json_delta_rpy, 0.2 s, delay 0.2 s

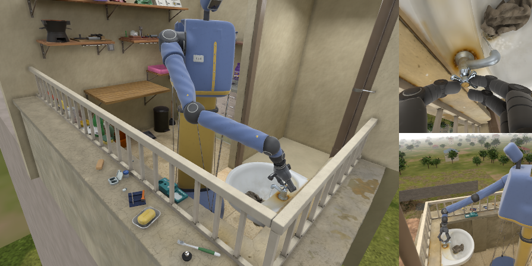R 713 418 866, -15 47 -87, -98 -20 6, 15, tips 0 -20 157, 15 19 160, -15 15 159. Base. Camera 1724 -235 1693, -89 12 -43, 11 99 5

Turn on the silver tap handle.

{"arm": {"position": {"x": -1.1, "y": -0.6, "z": 0.0}, "rotation": {"roll": 0.3, "pitch": -0.1, "yaw": 4.6}, "grip": 0.00, "thumb": {"thumb_x": 0.0, "thumb_y": 1.6, "thumb_z": -0.2}, "middle": {"middle_x": 0.0, "middle_y": -1.3, "middle_z": -1.2}}}
